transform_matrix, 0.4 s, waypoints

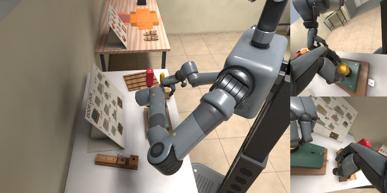R 424 -55 143, 1 1 -100, 98 18 1, 24, tips 17 26 124, 25 67 125, 6 67 125, -13 40 67. L 385 109 143, 1 -1 -100, 9 100 -1, 39, tips 17 -19 124, 26 -75 125, 6 -75 125, -13 -40 67. Base. Camera 22 803 1005, 40 -61 -69, -84 -54 -1
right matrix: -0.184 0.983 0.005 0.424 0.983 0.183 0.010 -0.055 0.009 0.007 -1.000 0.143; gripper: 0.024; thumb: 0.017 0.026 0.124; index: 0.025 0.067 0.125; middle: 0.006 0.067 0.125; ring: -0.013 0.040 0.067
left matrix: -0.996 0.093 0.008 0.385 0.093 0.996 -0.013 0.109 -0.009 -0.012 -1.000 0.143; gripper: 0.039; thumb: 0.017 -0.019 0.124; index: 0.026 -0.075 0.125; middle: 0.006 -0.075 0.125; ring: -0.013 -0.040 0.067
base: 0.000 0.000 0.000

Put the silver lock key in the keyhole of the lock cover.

right matrix: -0.185 0.983 0.006 0.424 0.983 0.185 0.005 -0.055 0.004 0.007 -1.000 0.143; gripper: 0.025; thumb: 0.016 0.026 0.124
left matrix: -0.830 -0.557 0.040 0.425 -0.557 0.830 -0.001 0.166 -0.033 -0.023 -0.999 0.208; gripper: 0.027; thumb: 0.017 -0.024 0.124; index: 0.026 -0.068 0.125; middle: 0.006 -0.068 0.124; ring: -0.013 -0.040 0.066
